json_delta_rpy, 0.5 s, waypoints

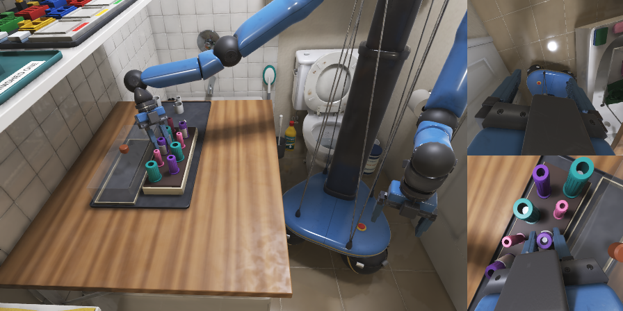R 528 -601 86, 24 44 -86, 88 -48 -1, 33. L 510 150 55, 0 0 -100, 0 -100 0, 94. Camera 1078 -10 683, -66 -37 -66, -46 89 -4

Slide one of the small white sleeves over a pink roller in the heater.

{"right": {"position": {"x": 0.0, "y": -0.3, "z": -1.6}, "rotation": {"roll": -0.3, "pitch": -0.3, "yaw": -0.1}, "grip": 0.51}, "left": {"position": {"x": -0.1, "y": 0.1, "z": -0.1}, "rotation": {"roll": 0.0, "pitch": 0.0, "yaw": 0.1}}}
